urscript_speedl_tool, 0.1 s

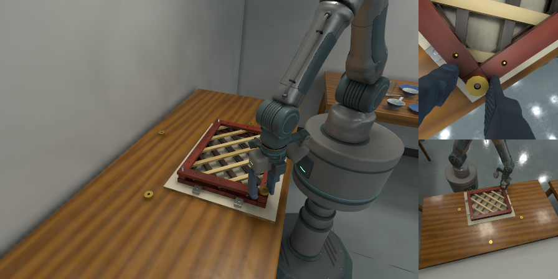R 184 504 488, 8 100 4, 95 -9 30, 41. Base. Camera 576, 1 56 83, 100 -2 0

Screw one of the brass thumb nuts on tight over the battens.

speedl(in_tool([-0.001, -0.011, 0.000, 0.00, -0.01, 0.18]), a=5)
rq_move(208)
set_base([0.000, 0.000, 0.00])
